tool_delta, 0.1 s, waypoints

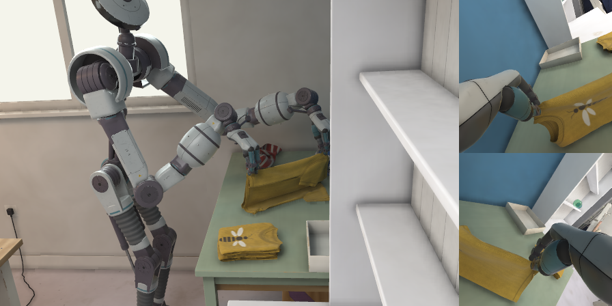R 40 725 1729, 7 99 -13, 48 -15 -87, 0, tips 21 52 153, 32 66 154, 6 64 154. L 362 729 1908, 6 99 -12, -48 14 87, 0, tips 23 -54 153, 29 -73 154, 7 -54 150. Base. Camera 1685, -2 35 94, 100 7 0

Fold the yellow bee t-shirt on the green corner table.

R501514526499500500500t504531486i497481492m501492496 L498484526502500500501t502472487i500519493m500501499 B500499500
